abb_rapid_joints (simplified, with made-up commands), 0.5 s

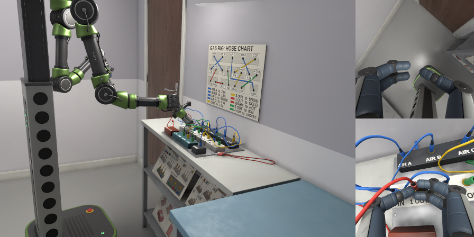R joints 18 6 81 60 -64 52, 646 -290 910, 69 -2 -73, -18 -98 -13, 0, tips 0 -9 129, 12 12 132, -12 3 128. L joints 26 -14 141 27 -110 100, 359 341 1058, 11 33 -94, 48 -84 -24, 16, tips 0 17 130, 12 -16 131, -12 -16 130. Torso joints 743. Base. Camera -283 -1559 1334, 54 81 -24, 84 -54 3
T_ROB_R: MoveAbsJ [18.4,6.4,81.0,59.9,-64.2,51.7], v10, fine, tool0;
T_ROB_R: g_MoveTo 0.0;
T_ROB_R: Set_thumb [0.0,-8.6,128.8];
T_ROB_R: Set_index [11.5,11.6,132.2];
T_ROB_R: Set_middle [-11.5,3.4,128.5];
T_ROB_L: MoveAbsJ [25.9,-14.1,140.5,27.2,-109.5,100.2], v10, fine, tool0;
T_ROB_L: g_MoveTo 16.1;
T_ROB_L: Set_thumb [0.0,17.1,129.8];
T_ROB_L: Set_index [11.5,-16.0,130.7];
T_ROB_L: Set_middle [-11.5,-16.1,130.5];
Set_torso [742.9];
Set_base [0.0,0.0,0.0];

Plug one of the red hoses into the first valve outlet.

T_ROB_R: MoveAbsJ [18.0,6.8,79.9,58.3,-64.1,52.6], v20, fine, tool0;
T_ROB_R: Set_thumb [0.0,-5.1,126.7];
T_ROB_R: Set_index [11.5,4.0,128.3];
T_ROB_R: Set_middle [-11.5,3.6,128.6];
T_ROB_L: Set_thumb [0.0,17.6,130.0];
T_ROB_L: Set_index [11.5,-15.5,131.1];
T_ROB_L: Set_middle [-11.5,-15.3,130.9];
Set_base [0.0,-0.2,0.0];
